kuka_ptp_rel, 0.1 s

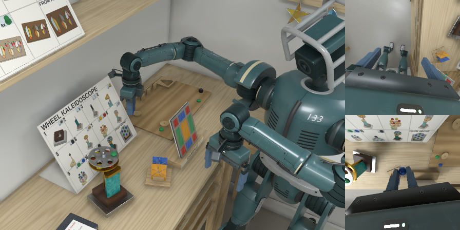R joints 81 95 -74 97 92 -97 61, 341 -546 247, 0 0 -100, -85 -52 0, 21. L joints 103 9 -81 88 -78 101 -99, 415 -31 339, 0 0 -100, 0 -100 0, 110. Torso joints 456. Base. Camera 1119 415 1145, -58 -55 -60, -72 69 6

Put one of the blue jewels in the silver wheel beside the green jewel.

R: PTP_REL {A1 0.13, A2 -4.70, A3 0.87, A4 -2.91, A5 -1.15, A6 -1.05, A7 1.59}
R: GRIP(15.0)
